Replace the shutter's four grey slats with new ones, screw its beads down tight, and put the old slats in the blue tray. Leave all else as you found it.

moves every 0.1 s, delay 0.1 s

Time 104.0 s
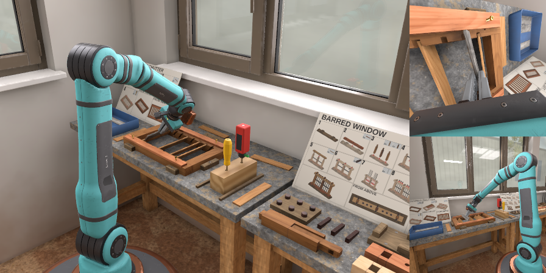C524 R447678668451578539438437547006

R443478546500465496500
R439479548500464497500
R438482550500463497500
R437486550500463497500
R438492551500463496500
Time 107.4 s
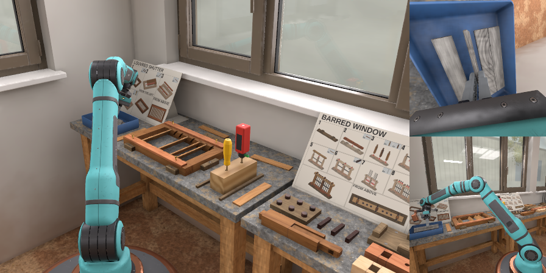C524 R381689725465586464439449439006

R501501499
hold
hold
hold
hold
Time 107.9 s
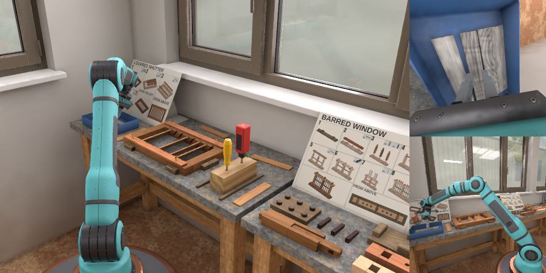C524 R381691725465586464439450439022

R500492499
R500483499
R501467498500502499500
R503457496500504498504
R507461489500513495500
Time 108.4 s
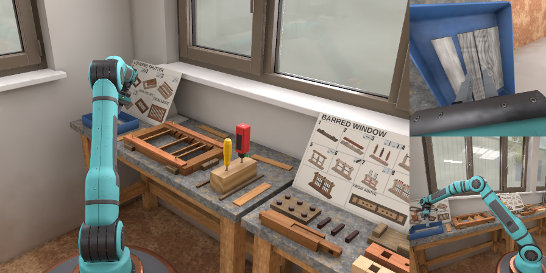C524 R381685725465587465438450439022

R511474482500522492504
R515488476500529489500
R517496473500533487503
R518500472500535487500
R519502471500536486504
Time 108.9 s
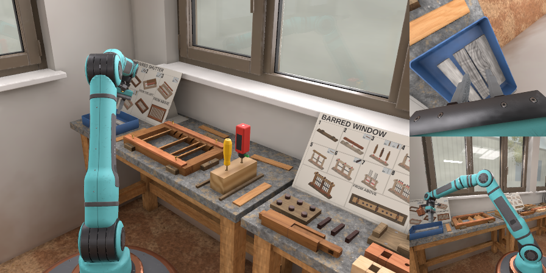C524 R386677717466591476416459464033

R520502471500536486500
R520502471500536486504
R520501470501535486500
R520501470501535486504
R521501470501535486500
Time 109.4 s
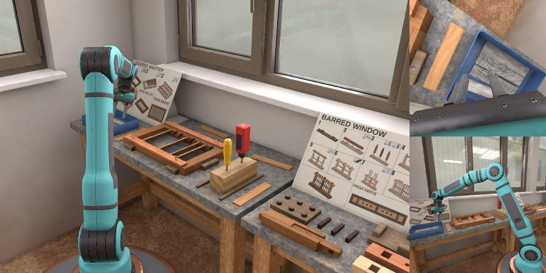C524 R395679704478597492404479516045

R521502470500536486503
R521502470500535486500
R520502470500534487500
R517506473500530488500
R514511477500525490500
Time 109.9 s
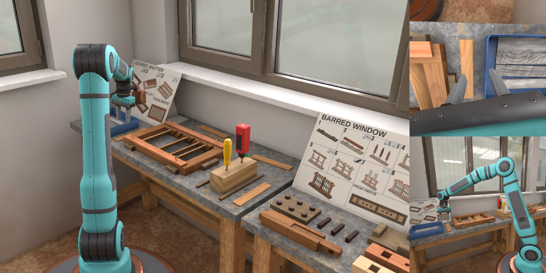C524 R402680694492600499418494556048

R510516485500517493500
R506518492500509496503
R503513496
hold
hold
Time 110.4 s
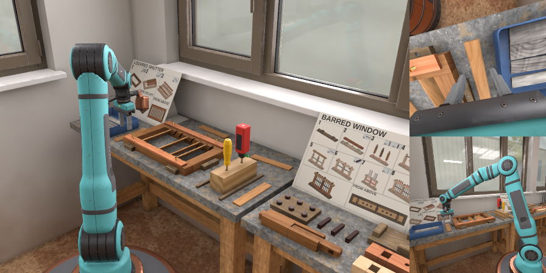C524 R406686689500600500430500571051

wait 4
R502503500
R503510501
R505523503
R505532504
R504529503
